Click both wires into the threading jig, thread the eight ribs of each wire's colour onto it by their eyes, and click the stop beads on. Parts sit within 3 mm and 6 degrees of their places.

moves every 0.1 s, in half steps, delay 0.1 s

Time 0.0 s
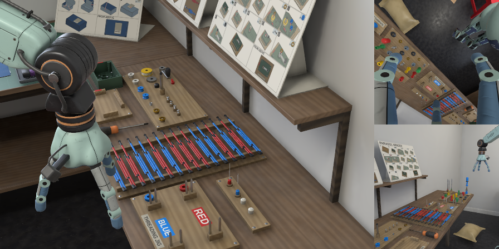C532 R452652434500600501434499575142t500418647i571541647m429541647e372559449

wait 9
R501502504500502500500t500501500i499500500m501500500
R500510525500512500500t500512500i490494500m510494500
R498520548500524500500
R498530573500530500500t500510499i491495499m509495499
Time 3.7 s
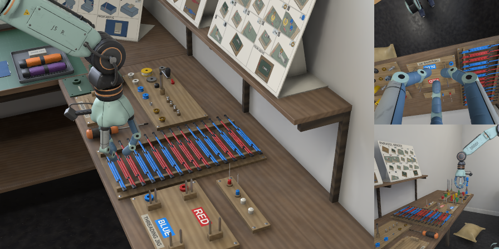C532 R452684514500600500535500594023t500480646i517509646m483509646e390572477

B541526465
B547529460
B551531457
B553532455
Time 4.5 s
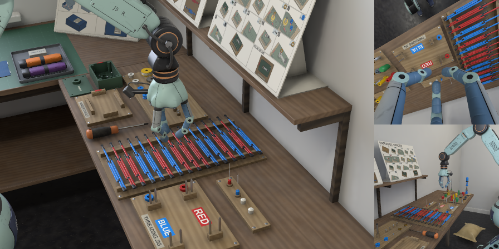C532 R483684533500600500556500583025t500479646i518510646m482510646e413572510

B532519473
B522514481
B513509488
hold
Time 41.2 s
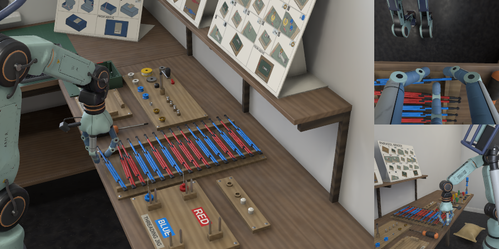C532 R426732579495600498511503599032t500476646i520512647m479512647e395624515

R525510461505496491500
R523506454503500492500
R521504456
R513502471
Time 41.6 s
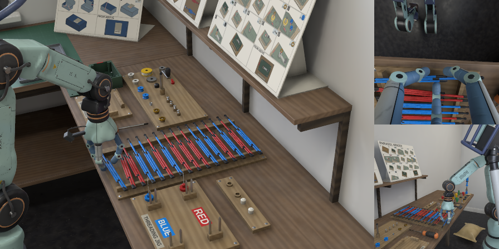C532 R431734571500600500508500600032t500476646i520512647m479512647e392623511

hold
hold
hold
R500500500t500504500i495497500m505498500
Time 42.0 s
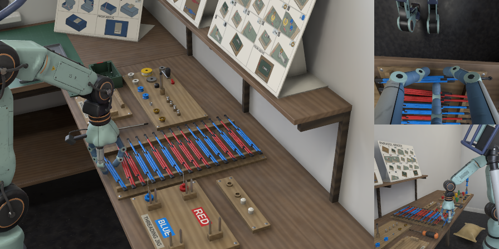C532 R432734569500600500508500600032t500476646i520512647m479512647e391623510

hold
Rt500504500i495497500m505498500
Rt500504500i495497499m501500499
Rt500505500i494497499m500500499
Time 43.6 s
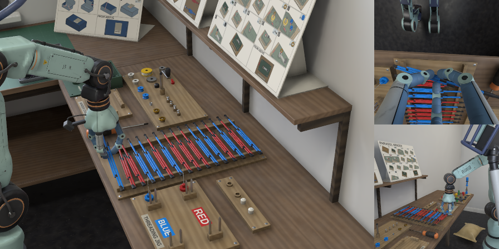C532 R434720567500600500508500600014t500486645i511503645m482510646e386622505

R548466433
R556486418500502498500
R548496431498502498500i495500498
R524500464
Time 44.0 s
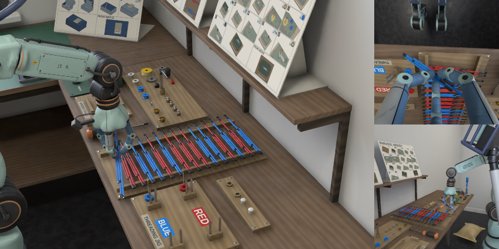C532 R444713552501600502510498600013t500487645i512504645m483508646e377622503

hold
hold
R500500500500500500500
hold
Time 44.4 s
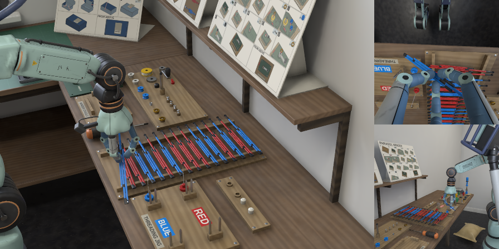C532 R445713550502600501510499600013t500487645i512504645m483508646e376622504

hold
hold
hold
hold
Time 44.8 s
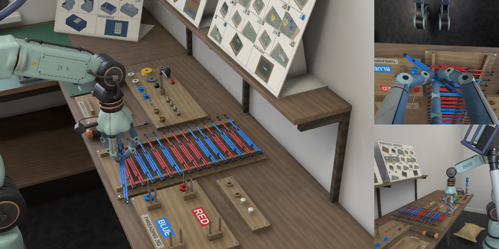C532 R445713550502600501510499600013t500487645i512504645m483508646e376622504

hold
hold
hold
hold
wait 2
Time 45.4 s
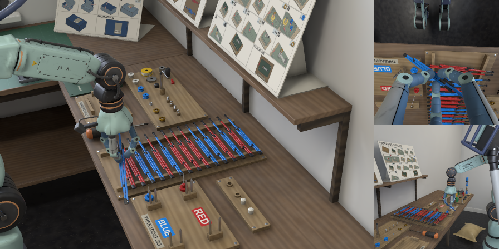C532 R445713550502600501510499600013t500487645i512504645m483508646e376622504

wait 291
R495500506500492500500
R490502515500484502500
R487504523500482502500
R484504530500482500500
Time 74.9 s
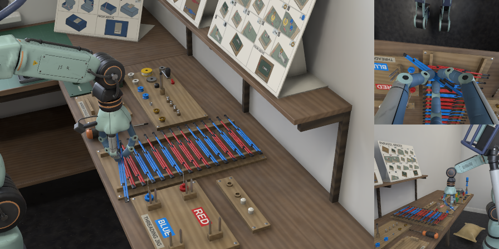C532 R444713552501600501502499600013t500487645i512504645m483508646e377622504

R478504538500482500500
R473506541500482502500
R475506541500482502500
R478504538500482502500
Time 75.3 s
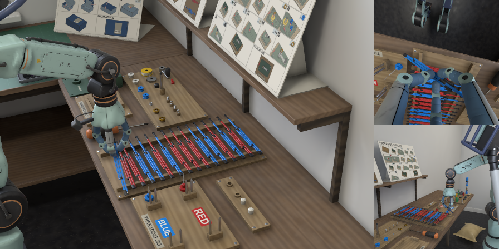C532 R439714560500600500489500599013t500487645i512504645m483508646e380622503

R483504528502482502500
R488504521502484502500
R493510511500490502500
R498518504
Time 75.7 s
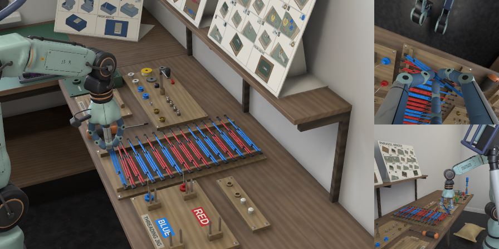C532 R436715566499600500476499597013t500487645i512504645m483508646e384622503

R500520502
R498518504496500498500
R497518508489500495500
R495522511483500492500
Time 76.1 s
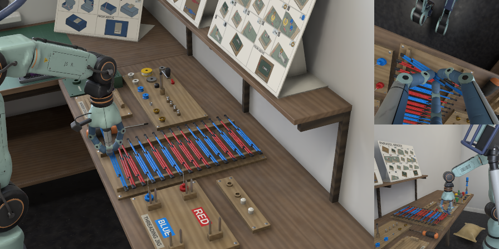C532 R435719566500600498476502597013t500487645i512504645m483508646e386622505

R494524513479500490500
R494522513475500489500
R494522513475500489500
R494524513475500489500
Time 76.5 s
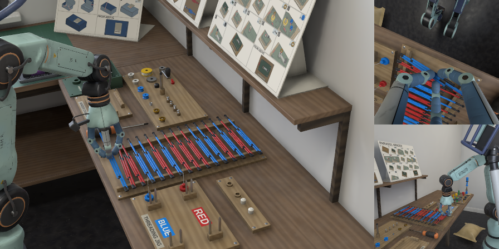C532 R434724569508598481477521595013t500487645i512504645m483508646e392623511

R495526511475500489500
R495526509475500489500
R495524507477500491500
R497522506479500492500
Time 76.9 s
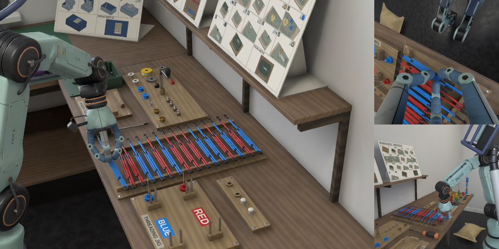C532 R434729570516591463479540589013t500487645i512504645m483508646e399626523

R498518504483500492500
R498514504487500494500
R500510502490500497500
R500506500494500497500
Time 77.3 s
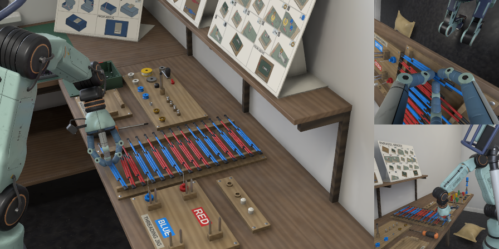C532 R433733571520585452481552584013t500487645i512504645m483508646e402629532

hold
hold
hold
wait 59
R498500500500502502500
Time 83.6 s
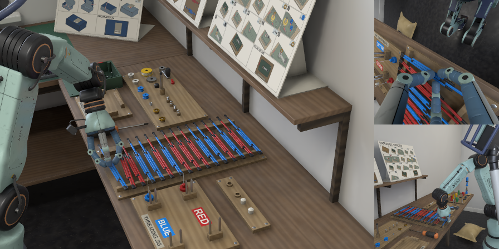C532 R433733571521584450482553583013t500487645i512504645m483508645e402629534

R496500500498506504500
R496502500498508504500
R498502500498506502500
hold
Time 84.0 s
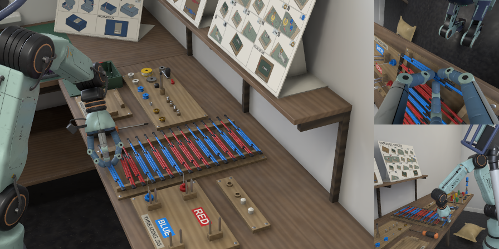C532 R432733571517584449484554583013t500487645i512504645m483508646e403630535

R498500500
hold
R500500500
hold
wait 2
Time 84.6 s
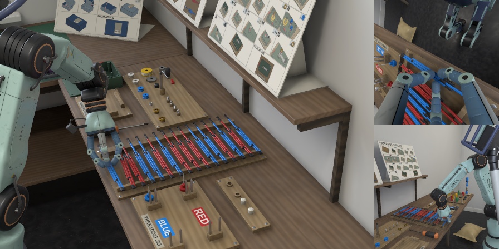C532 R432733571517584448485554583013t500487645i512504645m483508646e403630536

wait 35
Rt500499500i496501499m505499498
R500498500t500496501i500503500m502501499
R500498500502502500500t500491502i506507502m498503501
R500498500504504498500t500490501i508507501m496504501
R498498498509512493500t500493501i508507501m496504501
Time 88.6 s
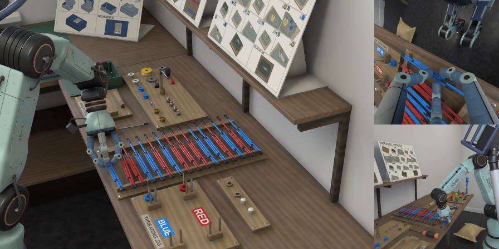C532 R432733571516584449486553583021t500481646i515508646m483509646e403630535

R498496496514522487500i505503500
R498498496518528486500i502501500m499501500
R499500494521528488500
R501500494527522495500
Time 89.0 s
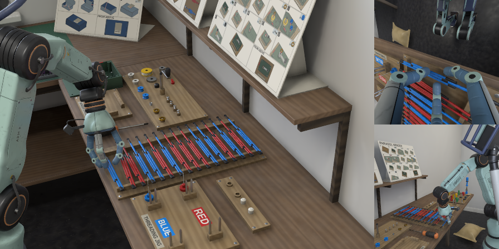C532 R432733570516588456504544590032t500476647i521512646m479512647e402628531

R501500490532514502500
R501502488531508508500
R503502490531502512500
R505502491533500514500
